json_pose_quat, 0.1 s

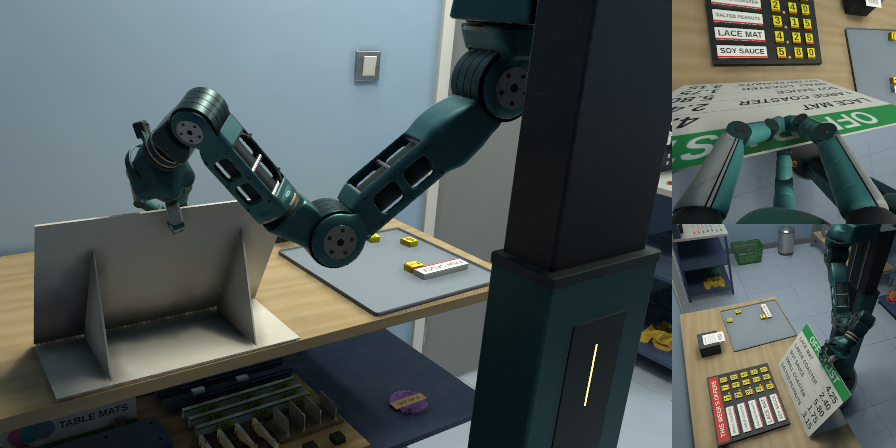R 331 434 1025, 48 -29 -83, -55 -83 -3, 0, tips 0 -5 150, 5 3 152, -8 5 150. Base. Camera -673 781 1377, 79 -52 -32, -54 -84 5
{"arm": {"position": [0.331, 0.434, 1.025], "rotation": [0.072, 0.914, -0.279, 0.286], "gripper": 0.000, "thumb": [0.000, -0.005, 0.150], "index": [0.005, 0.003, 0.152], "middle": [-0.008, 0.005, 0.150]}, "base": [0.000, 0.000, 0.000]}

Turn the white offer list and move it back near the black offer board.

{"arm": {"position": [0.326, 0.433, 1.021], "rotation": [0.073, 0.914, -0.279, 0.284], "gripper": 0.063, "thumb": [0.000, 0.034, 0.113], "index": [-0.040, -0.023, 0.088], "middle": [0.035, -0.020, 0.096]}}
